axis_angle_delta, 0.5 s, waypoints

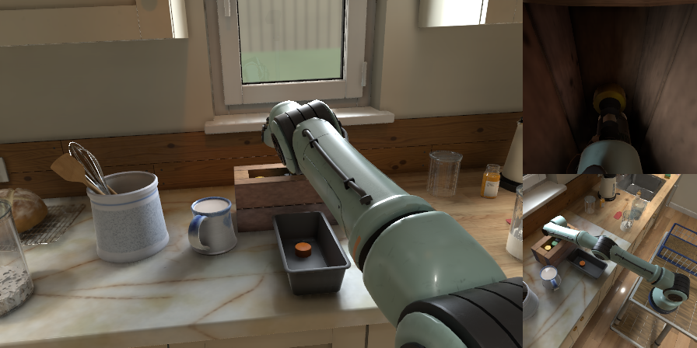R 281 -819 946, 10 0 -99, -24 97 -2, 0. Camera 441 129 1397, -6 -94 -35, -100 8 -4

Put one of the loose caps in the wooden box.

position: 0.0 0.0 -0.1; rotation: -0.96 -0.29 0.02 0.4; gripper: 4.0
